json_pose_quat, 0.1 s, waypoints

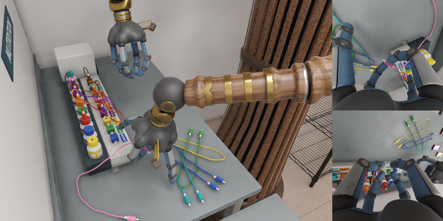R 548 -130 1084, 2 33 -94, 67 70 26, 28, tips 0 -24 179, 23 0 178, 0 23 179, -24 0 179. L 638 132 956, 11 -32 -94, 95 30 1, 6, tips 0 13 161, 121 0 175, 0 -13 160, -117 0 176. Base. Camera 861 629 1562, -40 -67 -63, -86 51 1
{"right": {"position": [0.548, -0.130, 1.084], "rotation": [0.051, -0.354, -0.920, -0.158], "gripper": 0.028, "thumb": [0.000, -0.024, 0.179], "index": [0.023, 0.000, 0.178], "middle": [0.000, 0.023, 0.179], "ring": [-0.024, 0.000, 0.179]}, "left": {"position": [0.638, 0.132, 0.956], "rotation": [0.141, 0.583, 0.794, -0.098], "gripper": 0.006, "thumb": [0.000, 0.013, 0.161], "index": [0.121, 0.000, 0.175], "middle": [0.000, -0.013, 0.160], "ring": [-0.117, 0.000, 0.176]}, "base": [0.000, 0.000, 0.000]}

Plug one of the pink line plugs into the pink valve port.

{"right": {"position": [0.542, -0.130, 1.069], "rotation": [0.082, -0.399, -0.879, -0.248], "index": [0.024, 0.000, 0.179], "middle": [0.000, 0.024, 0.179]}, "left": {"position": [0.593, 0.051, 1.010], "rotation": [0.220, 0.633, 0.715, -0.200], "gripper": 0.001, "thumb": [0.000, -0.003, 0.147], "index": [0.120, 0.000, 0.175], "middle": [0.000, 0.011, 0.139], "ring": [-0.115, 0.000, 0.177]}, "base": [0.000, 0.000, 0.001]}
